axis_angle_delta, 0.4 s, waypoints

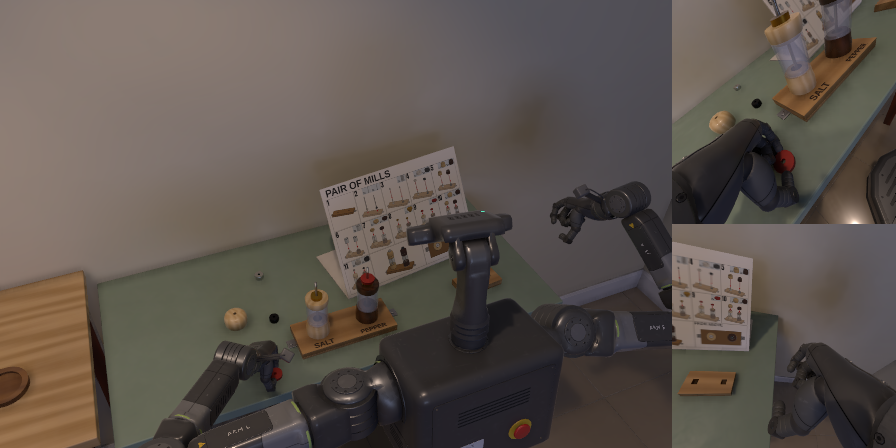R 369 -471 176, 12 38 -92, 95 -30 0, 29, tips 16 17 107, 16 77 107, 6 43 74, -10 40 66, -21 40 59. L 346 290 -4, -9 -19 -98, -92 40 0, 17, tips 17 -23 106, 17 -68 107, 6 -44 74, -10 -40 66, -21 -39 59. Base. Camera -531 452 1164, 73 -27 -63, -36 -93 -2

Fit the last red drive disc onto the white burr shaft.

right position: 0.0 0.0 0.0; thumb: 0.0 0.0 0.0; index: 0.0 0.0 0.0; middle: 0.0 0.0 -0.1; ring: 0.0 0.0 0.0; little: 0.0 0.0 0.0
left position: 0.0 0.0 0.0; gripper: 0.1; thumb: 0.0 -0.4 -0.1; index: 0.1 0.6 -0.1; middle: 0.0 0.0 -0.5; ring: 0.0 0.0 -0.5; little: 0.1 -0.1 -0.4
base: 0.0 0.0 0.0
